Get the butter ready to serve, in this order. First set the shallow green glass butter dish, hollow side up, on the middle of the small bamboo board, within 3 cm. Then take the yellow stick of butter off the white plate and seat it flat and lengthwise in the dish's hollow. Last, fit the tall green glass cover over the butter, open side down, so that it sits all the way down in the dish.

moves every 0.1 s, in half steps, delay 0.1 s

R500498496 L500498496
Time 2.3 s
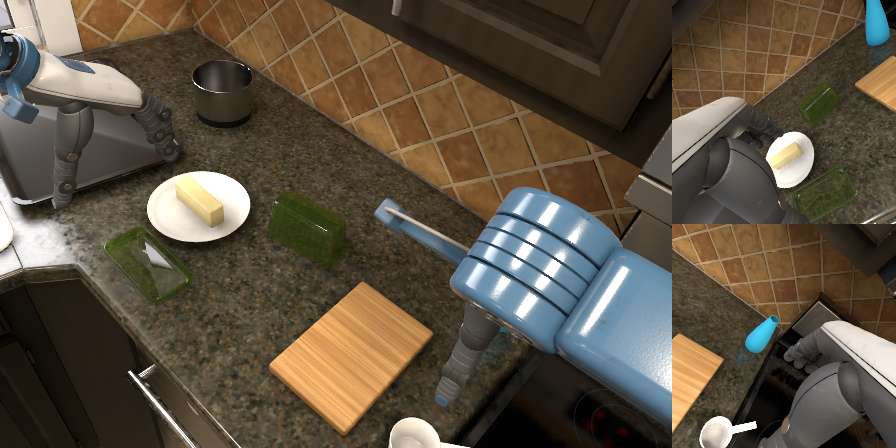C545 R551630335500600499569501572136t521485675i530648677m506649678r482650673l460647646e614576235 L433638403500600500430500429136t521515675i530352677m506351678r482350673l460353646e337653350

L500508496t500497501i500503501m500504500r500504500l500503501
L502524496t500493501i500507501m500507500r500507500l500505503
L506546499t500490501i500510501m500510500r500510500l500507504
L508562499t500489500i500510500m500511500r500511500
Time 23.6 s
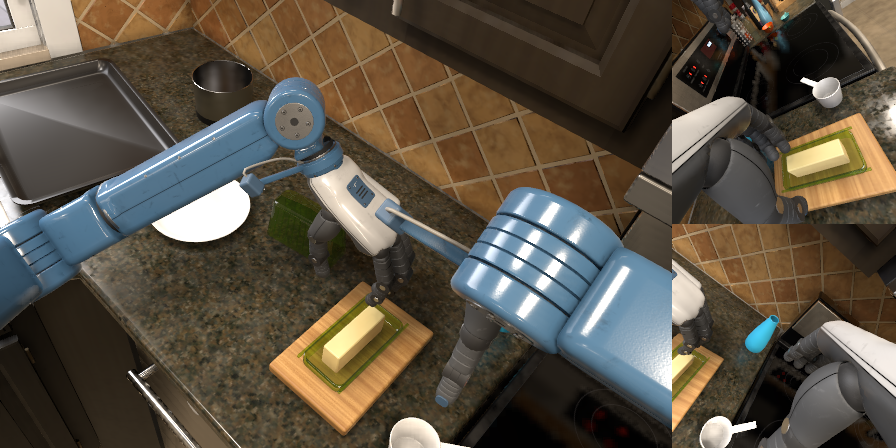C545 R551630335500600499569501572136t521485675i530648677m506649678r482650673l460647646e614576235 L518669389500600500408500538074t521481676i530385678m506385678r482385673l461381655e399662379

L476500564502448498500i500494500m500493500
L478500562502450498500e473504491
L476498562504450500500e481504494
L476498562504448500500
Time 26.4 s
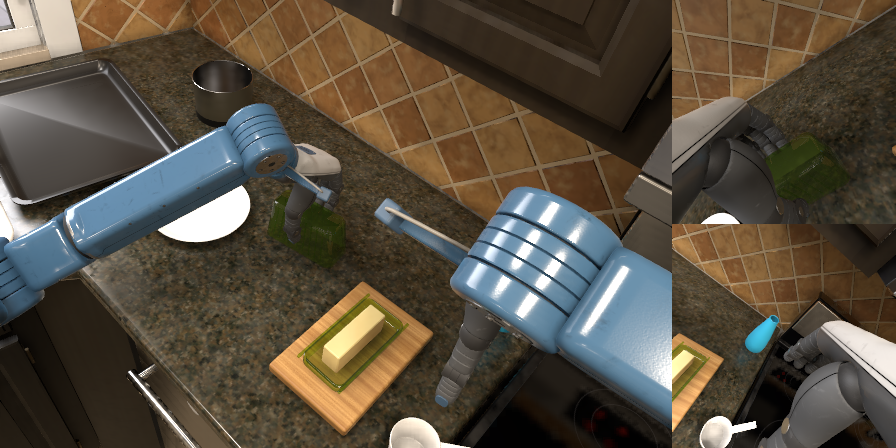C545 R551630335500600499569501572136t521485675i530648677m506649678r482650673l460647646e614576235 L505687434500600500445500417076t522481677i530385678m506384678r482384673l461381654e391670371

hold
L498498498t500496500i500503500m500503500r500503500l500505500
Lt500495500i500505500m500505500r500505500l500506500
Li500505500m500505500r500505500l500506500
Lt500496500i500505500m500505500r500505500l500506500
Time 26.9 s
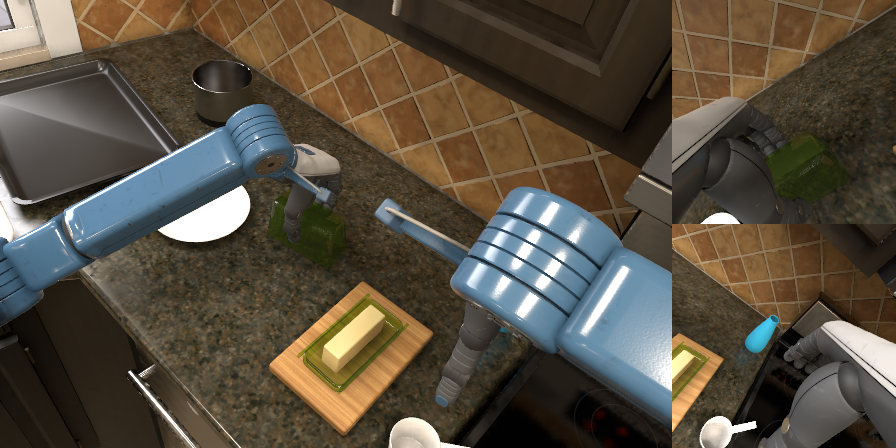C545 R551630335500600499569501572136t521485675i530648677m506649678r482650673l460647646e614576235 L504687435500600500445500417067t522478677i530389678m506389678r482388673l461387655e390670371

Lt500496500i500505500m500505500r500505500l500506500
Li500506500m500505500r500505500l500506500
Lt499496500i500501500m500501500r500505500l500506500
L500496496t499496500m500499500r500505500l500506500
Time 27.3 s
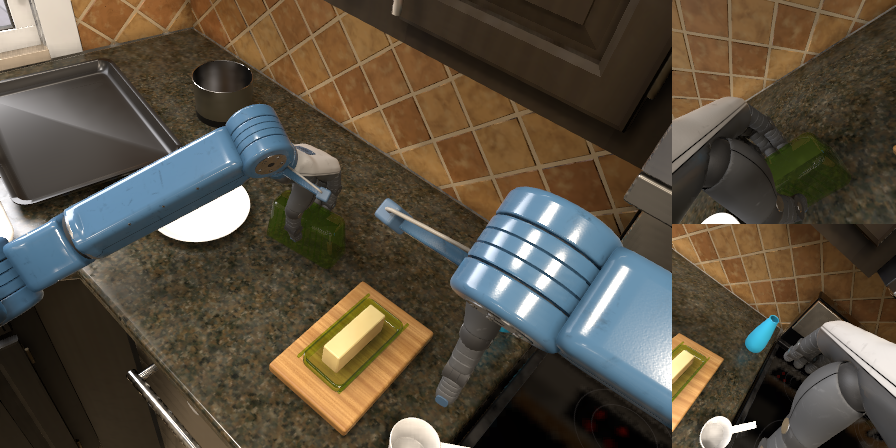C545 R552630335500600499569501572136t521485675i530648677m506649678r482650673l460647646e614576235 L505687435500600500445500417059t522474677i530394678m506394678r482394673l461395655e390670371

Lr500505500l500505500
Lt500494499i500506499m500503499r500501500l500500501
Lt501485498i500511499m500506499r500503499l500499500
Lt502478496i500513498m500508499r500504499
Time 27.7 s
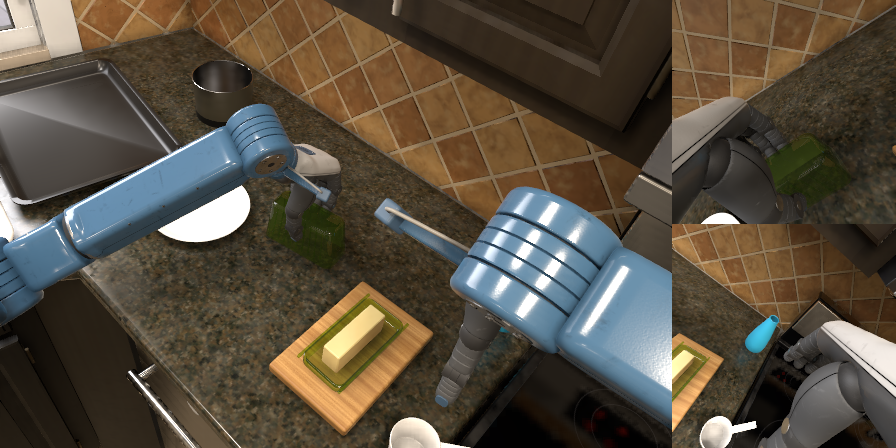C545 R551630335500600499569501572136t521485675i530648677m506649678r482650673l460647646e614576235 L505687434500600500445500417056t521472677i530396678m506395677r482396673l461397655e390670371

L500492498m500505499l500501500
L500482496t501477496i499513498m500507499
L500466496t501477495
L500450498i499514497l500501500
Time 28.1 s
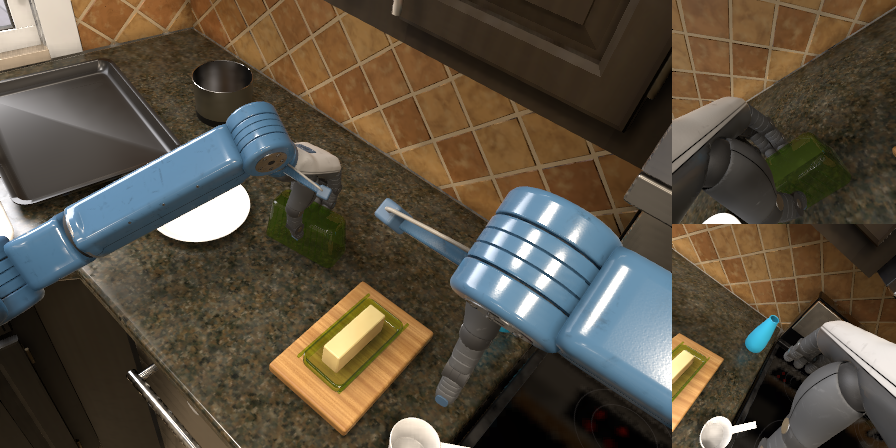C545 R552630335500600499569501572136t521485675i530648677m506649678r482650673l460647646e614576235 L505684434500600500445500417054t522472677i530396678m505396678r482397673l461398655e391669372

L500448498t500477495l500501500
L500456496
L500472496
L500486498500500502500
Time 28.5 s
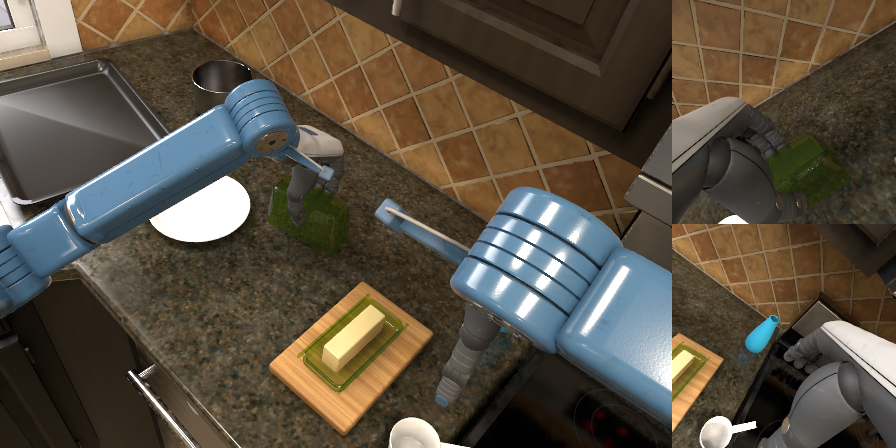C545 R552630335500600499569501572136t521485675i530648677m506649678r482650673l460647646e614576235 L505676434500600500445500417054t522472677i529396678m505396678r482397673l461399655e393666374

hold
hold
hold
L500484496
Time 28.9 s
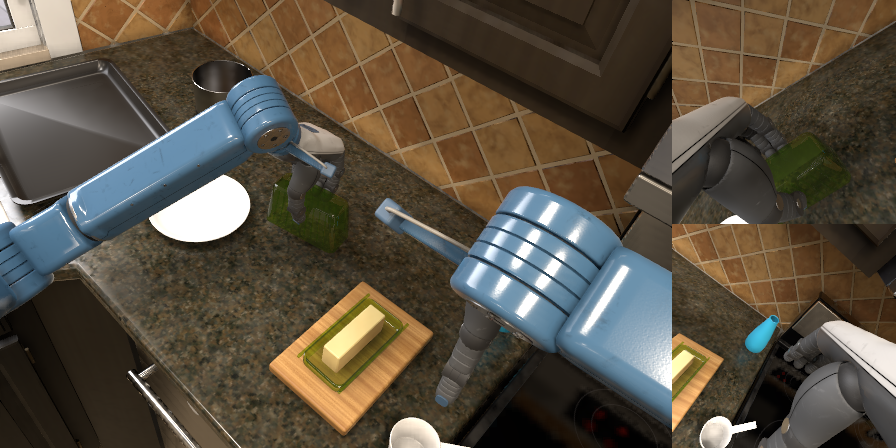C545 R552630335500600499569501572136t521485675i530648677m506649678r482650673l460647646e614576235 L505676435500600500445500417054t522472677i529396678m505396678r482397673l461399655e393666375

L500472496
L501462492
L504458486500502500500
L509458473500510500500
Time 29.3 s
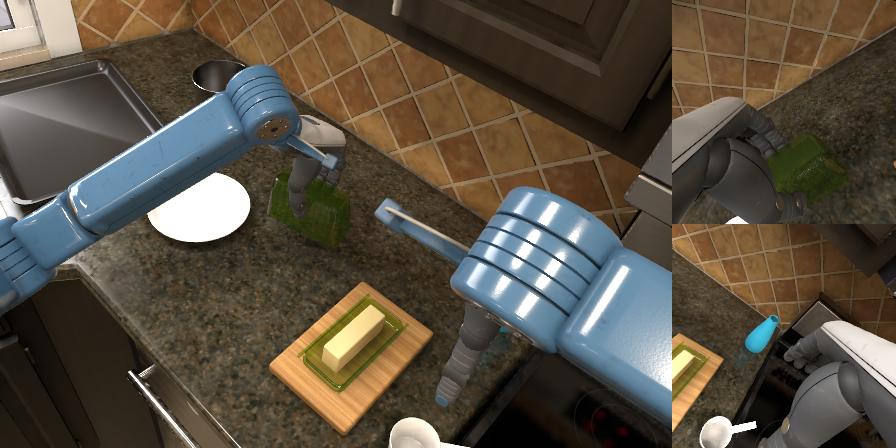C545 R552630335500600499569501572136t521485675i530648677m506649678r482650673l460647646e614576235 L505670433500600500444500417054t522472677i529396678m505396678r482397673l461399655e395664377

L513462457500522500500t499477495l500501500
L519472446500534500500
L519482442500542500500
L519490440498544500500
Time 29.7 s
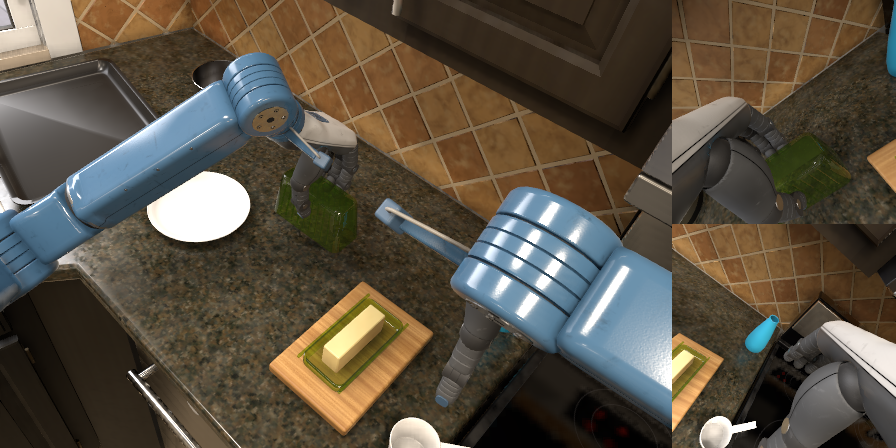C545 R552630335500600499569501572136t521485675i530648677m506649678r482650673l460647646e614576235 L509664423499600501426500432054t522472677i529396678m505396678r482397673l461399655e394662378

L519494442498546498500
L519494440498546498500
L519494440498546500500
L519494440498546500500
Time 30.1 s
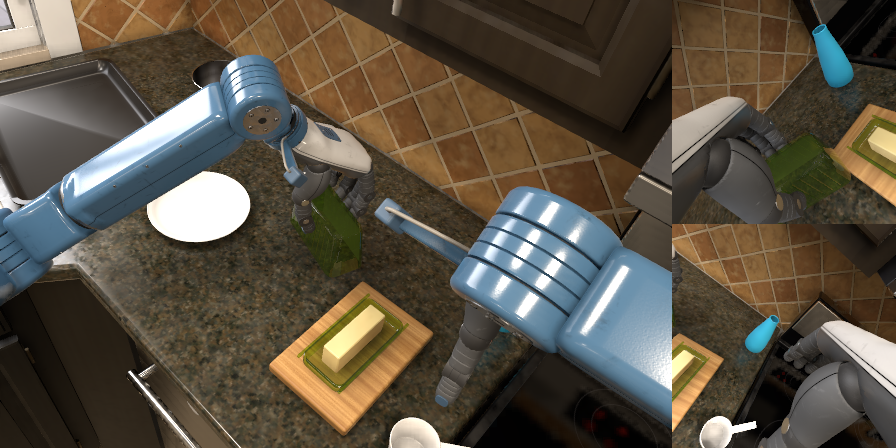C545 R551630335500600499569501572136t521485675i530648677m506649678r482650673l460647646e614576235 L513664411499600502408500462054t522472677i529396678m505396678r482397673l461399655e393662378

L519496440498546498500
L521496440496544498500
L521494440496544500500
L521494440498546500500
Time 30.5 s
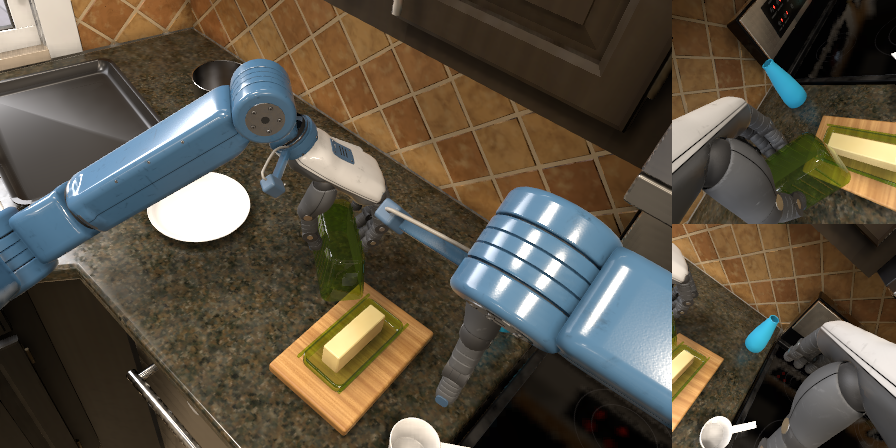C545 R551630335500600499569501572136t521485675i530648677m506649678r482650673l460647646e614576235 L517663398500600501400500495054t522472677i529396678m505396678r482397673l461399655e396661378

L519496440498546498500t498477495m501507498
L519498440498546500500
L521500440498546500500
L521502440498544500500e547510498
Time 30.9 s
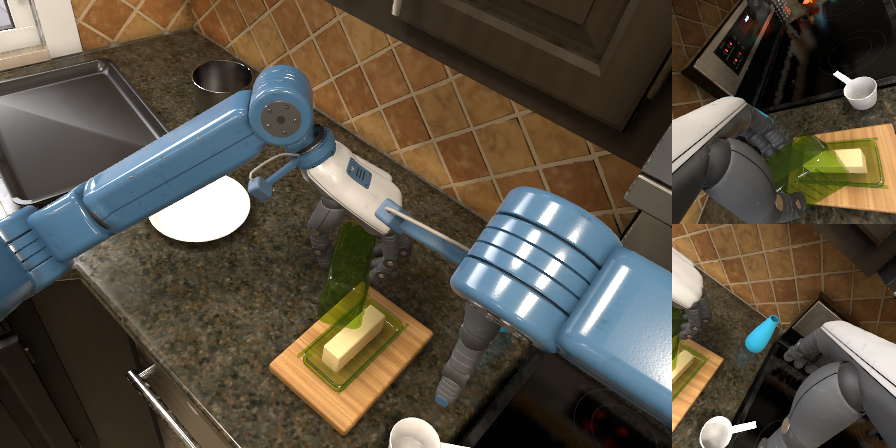C545 R551630335500600499569501572136t521485675i530648677m506649678r482650673l460647646e614576235 L521664386500600501405500530054t521472677i529397678m506396678r482397673l461399655e402661379

L519504442498544500500
L516508450498546500500
L513508459498544500500
L510506469498536500500
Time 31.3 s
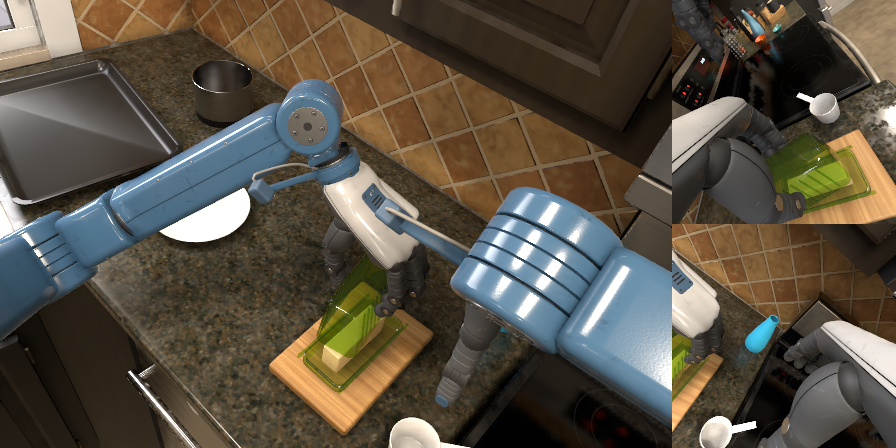C545 R552630335500600499569501572136t521485675i530648677m506649678r482650673l460647646e614576235 L524666375501600501420500560054t521472677i529397678m506396678r482397673l461399655e411663379

L507502479498528500500
L504502486
L500498496500504502500
hold
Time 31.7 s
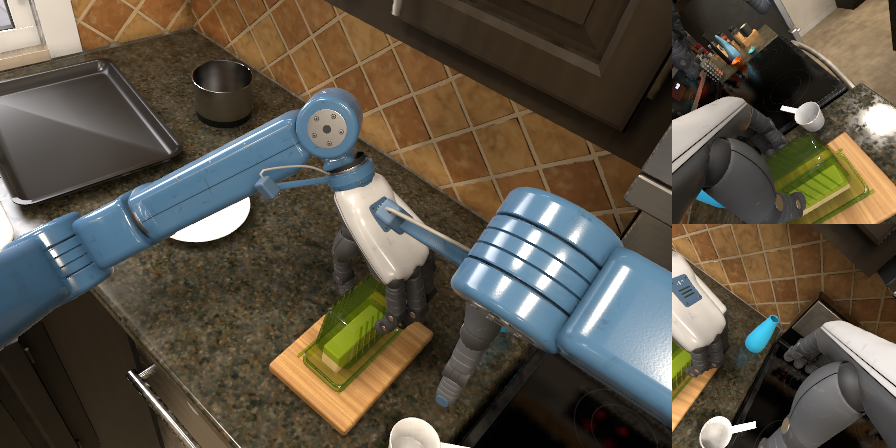C545 R552630335500600499569501572136t521485675i530648677m506649678r482650673l460647646e614576235 L525667373501600500429500570054t521472677i529397678m506396678r482397673l461399655e414662379

hold
L496506498
L494514499
L494518501
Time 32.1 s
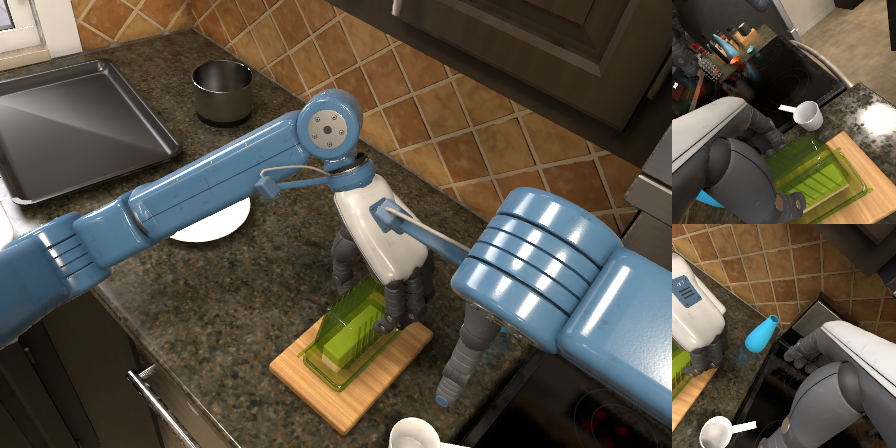C545 R552630335500600499569501572136t521485675i530648677m506649678r482650673l460647646e614576235 L525669373501600500429500570054t521472677i529397678m506396678r482397673l461399655e413663379

L494518501
L494516499
L498514498
L500512498
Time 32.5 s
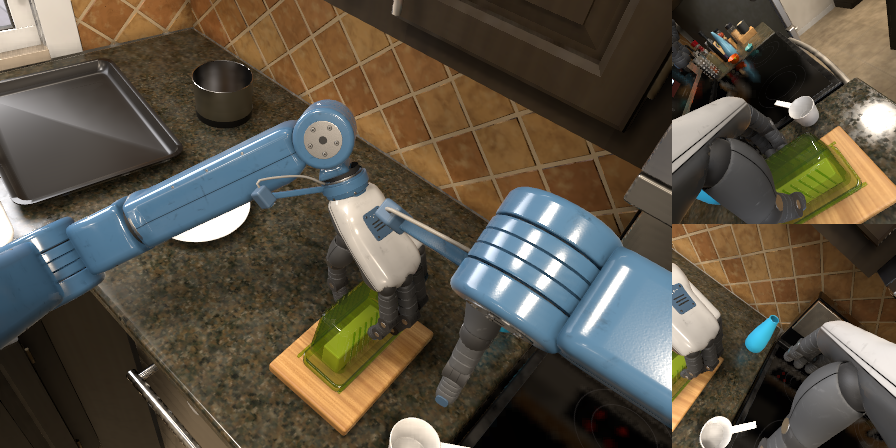C545 R552630335500600499569501572136t521485675i530648677m506649678r482650673l460647646e614576235 L524673374501600500429500570054t521472677i529397678m506396678r482397673l461399655e411664378

L500512496
L500510496
L499508496
L498508498
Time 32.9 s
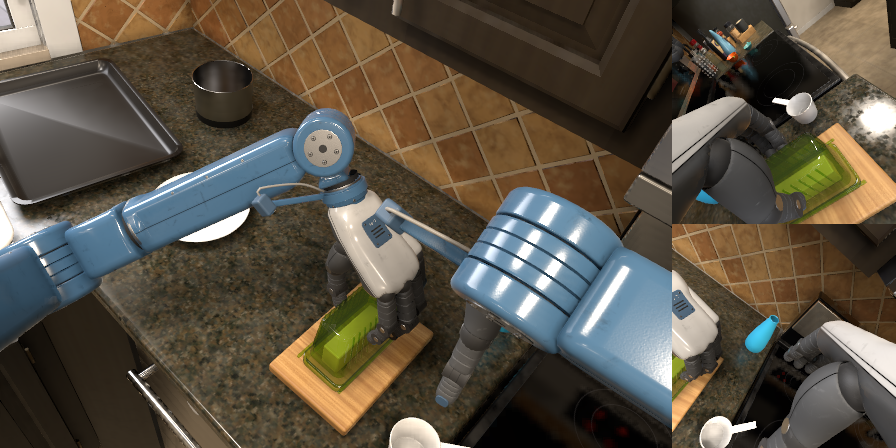C545 R552630335500600499569501572136t521485675i530648677m506649678r482650673l460647646e614576235 L524676374501600500429500570054t521472677i529397678m506396678r482397673l461399655e410665377

L500510498
L500514496
L500514496
L499514496
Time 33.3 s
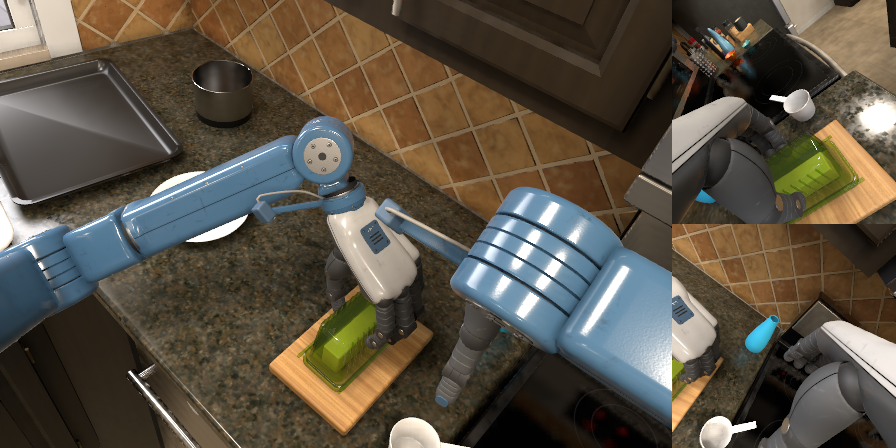C545 R552630335500600499569501572136t521485675i530648677m506649678r482650673l460647646e614576235 L524680374501600500429500570054t521472677i529397678m506396678r482397673l461399655e409667376

L498510498
L500504498
L500500498
hold
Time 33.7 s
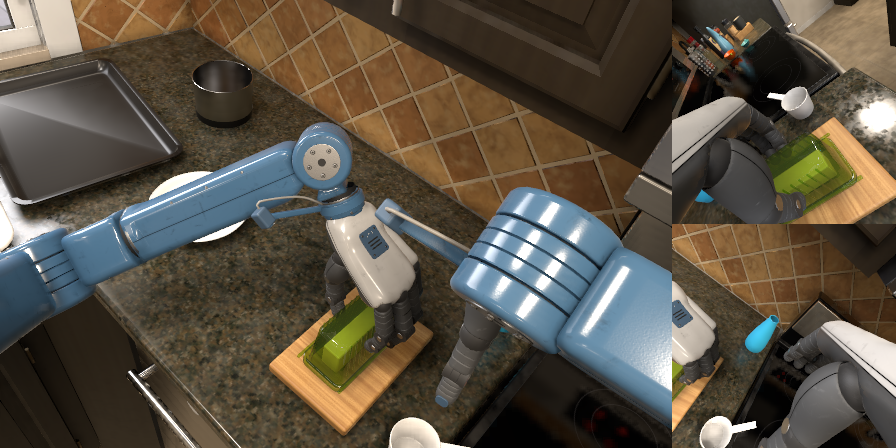C545 R552630335500600499569501572136t521485675i530648677m506649678r482650673l460647646e614576235 L524681374501600500429500570054t521472677i529397678m506396678r482397673l461399655e409667376

hold
Lt500488498i500506499m500503499r500501500
Lt499500500i500500501m500501500r500500501l499500500
L500496496t500501500i500499500m500499500r500499500l500499500
L498494498
L498482498t500500499i500499499m500499500r500499499l500498500
L498464498t500501500i500499500m500499500r500498500l500498500
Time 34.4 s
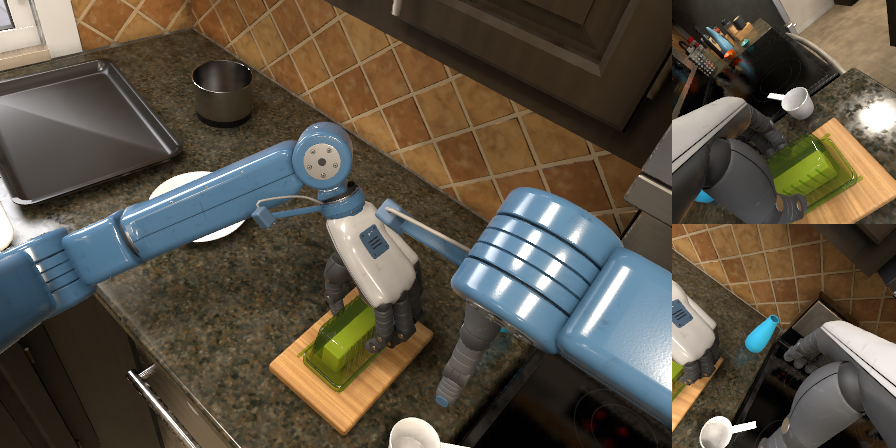C545 R552631335500600499569501572136t521485675i530648677m506649678r482650673l460647646e614576235 L524680374501600500429500570058t521474677i530395678m506395678r482396673l461398655e409667376

L499446496t500505500i500495500m500495500r500495500l500494500
L493436493t500507500i500492500m500492500r500491500l500488500
L476430485t500509500i500490500m500489500r500489500l501487500e504484513
L455434474t500510500i500489500m500489500r500488500l500484500
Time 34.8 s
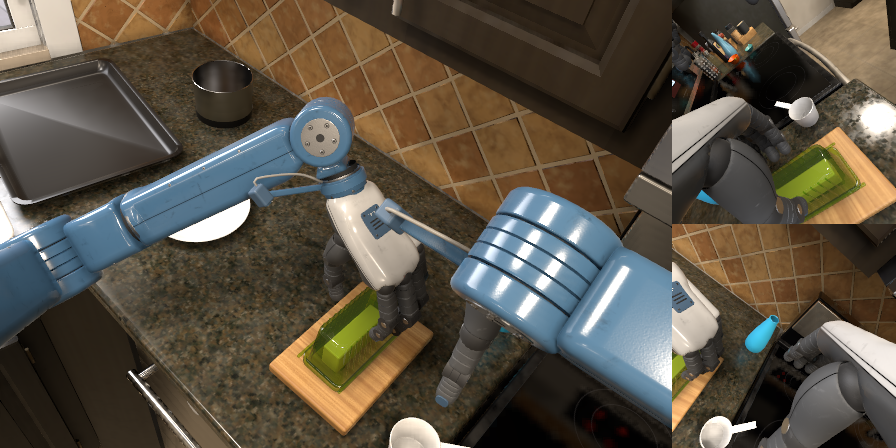C545 R552630335500600499569501572136t521485675i530648677m506649678r482650673l460647646e614576235 L521667373501600500429500570072t521481676i530387678m506387678r482387673l461386655e410663379

L438450466t500510500i500489500m500489500r500488500l500486499
L426466463t500508500i500492500m500492500l500492499
L422478460
L424484460l500498500
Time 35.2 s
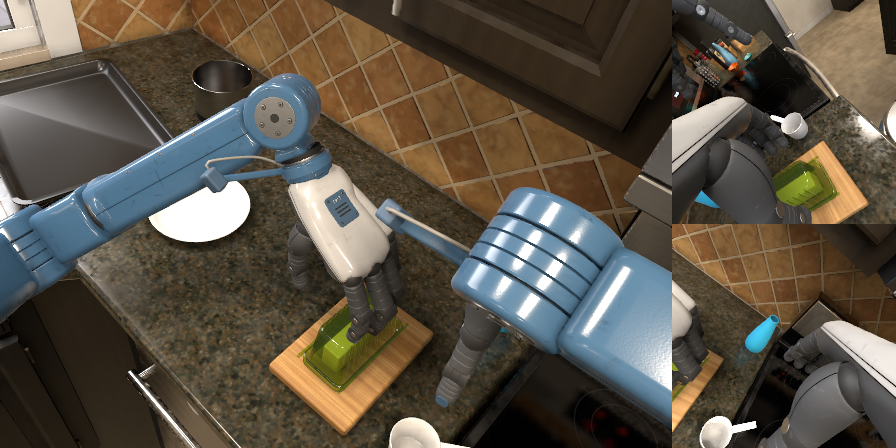C545 R551630335500600499569501572136t521485675i530648677m506649678r482650673l460647646e614576235 L506659365502600501429500570094t521491677i530376678m506376678r482375673l461374655e398661379

L434488466
L447490471l500499500
L461492477498500502500
L472494482
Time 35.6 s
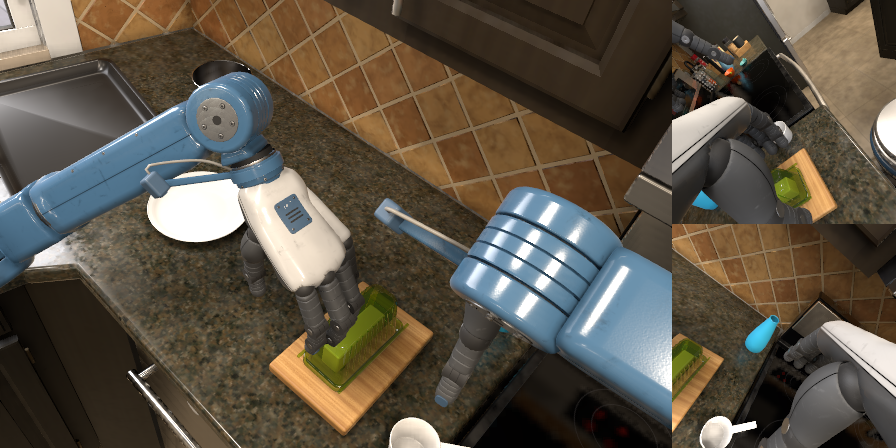C545 R551630335500600499569501572136t521485675i530648677m506649678r482650673l460647646e614576235 L494657360502600501429501570095t521492676i530376678m506375678r482375673l461372655e385659377

L485496490
hold
hold
hold
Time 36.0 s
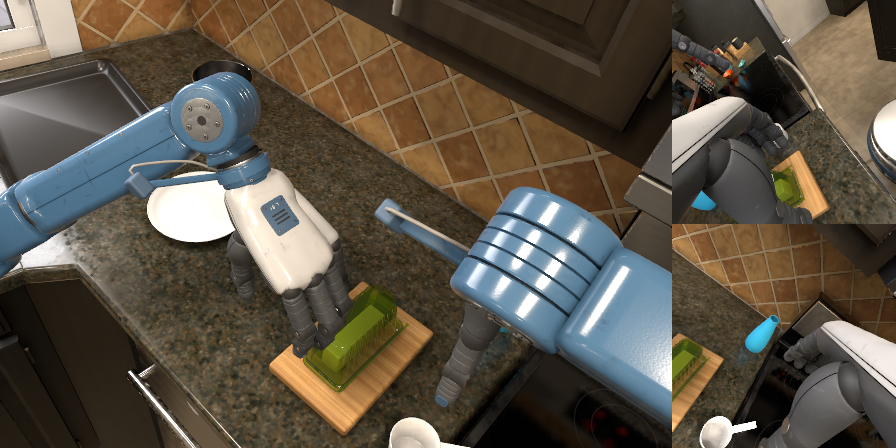C545 R552630335500600499569501572136t521485675i530648677m506649678r482650673l460647646e614576235 L492657359501600501429501570095t521492676i530376678m506375678r482375673l461372655e384658377

hold
hold
hold
hold
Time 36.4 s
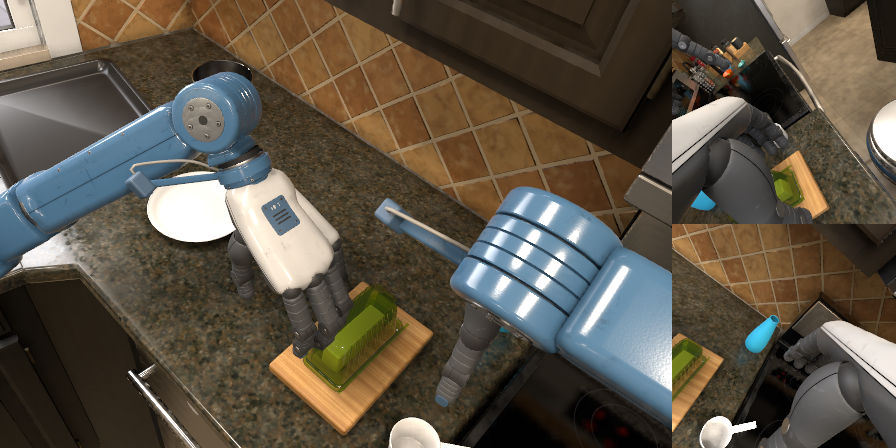C545 R551630335500600499569501572136t521485675i530648677m506649678r482650673l460647646e614576235 L492657359501600500429500570095t521492676i530376678m506375678r482375673l461372655e384658377

hold
hold
hold
hold
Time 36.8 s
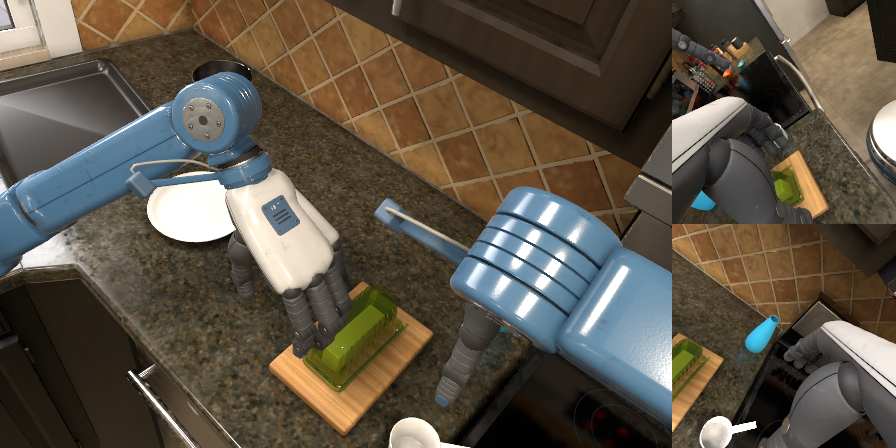C545 R551630335500600499569501572136t521485675i530648677m506649678r482650673l460647646e614576235 L492657359501600500429500570095t521492676i530376678m506375678r482375673l461372655e384658377

done
